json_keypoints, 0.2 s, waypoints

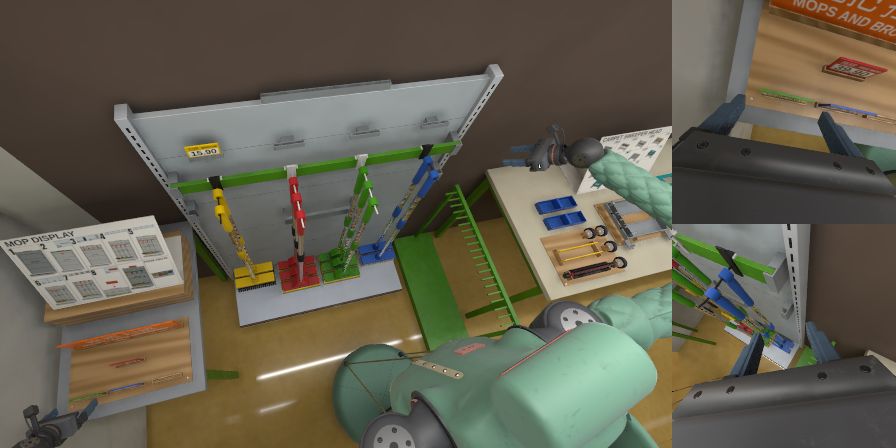R 563 -586 472, 65 30 -70, 43 -90 0, 60. L 552 998 102, 45 -12 -88, -26 -97 0, 102. Base. Camera 295 339 1355, 32 -27 -91, -48 -87 9
{"right": {"points": [485.7, -622.2, 556.1, 546.4, -549.5, 472.2, 580.4, -621.7, 472.3]}, "left": {"points": [497.9, 1012.4, 207.9, 536.2, 939.0, 101.8, 568.0, 1056.7, 101.9]}, "base": [0.0, 0.0, 0.000]}

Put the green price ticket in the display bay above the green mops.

{"right": {"points": [486.0, -622.2, 556.0, 546.7, -549.5, 472.2, 580.7, -621.7, 472.2]}, "left": {"points": [505.4, 1007.9, 195.8, 543.7, 934.4, 89.7, 575.5, 1052.2, 89.8]}, "base": [0.0, -0.1, 0.000]}
